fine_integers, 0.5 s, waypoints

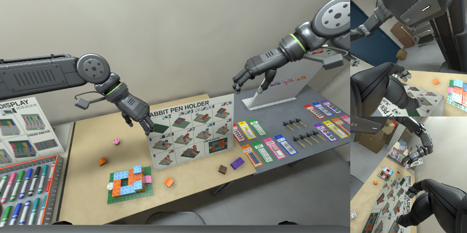R 447 -219 422, 0 0 -100, 6 100 0, 51, tips 13 8 105, 20 71 105, 6 71 105, -8 34 55, -18 33 50. L 378 113 325, 0 1 -100, 42 91 0, 52, tips 13 -7 105, 20 -71 106, 5 -72 105, -8 -34 55, -18 -33 50. Base. Head 0 52. Camera 128 -1 700, 62 0 -78, 0 -100 0
44726,-21861,42247,1000,31390,53,5123,1279,752,10459,1961,7121,10512,552,7149,10526,-835,3355,5543,-1806,3259,4992,37819,11334,32524,-6748,-30637,-73,5160,1287,-724,10475,1979,-7136,10567,494,-7153,10497,-844,-3367,5524,-1820,-3271,5024,0,0,0,-1,9003

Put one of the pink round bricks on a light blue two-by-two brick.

44961,-21843,42146,1000,31411,50,5150,1301,767,10456,2036,7175,10541,554,7133,10523,-836,3357,5556,-1753,3278,4909,38036,11348,32425,-6716,-30645,-58,5168,1292,-735,10476,1980,-7152,10576,493,-7211,10544,-846,-3371,5523,-1802,-3265,5030,7082,201,33,28,9031
